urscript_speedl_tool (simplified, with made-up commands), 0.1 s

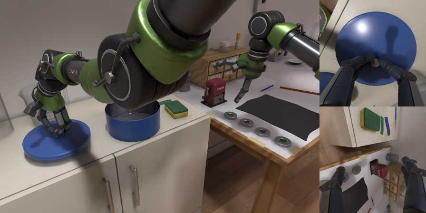R 245 306 764, -39 72 58, -41 -70 59, 126, tips 0 -75 146, 12 74 147, -12 74 147. L -328 393 583, -2 100 2, -93 -3 35, 10, tips 0 22 144, 12 -3 144, -12 -7 147. Camera 456, -1 47 88, 100 2 0

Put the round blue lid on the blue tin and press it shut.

right: speedl(in_tool([0.000, 0.000, 0.000, 0.00, 0.00, 0.00]), a=5)
right: rq_move(0)
right: set_thumb([0.000, 0.000, 0.000])
right: set_index([0.000, 0.000, 0.000])
right: set_middle([0.000, 0.000, 0.000])
left: speedl(in_tool([-0.087, -0.066, -0.176, -0.01, -0.01, 0.32]), a=5)
left: rq_move(255)
left: set_thumb([0.000, 0.000, 0.000])
left: set_index([0.000, 0.000, 0.000])
left: set_middle([0.000, 0.000, 0.000])
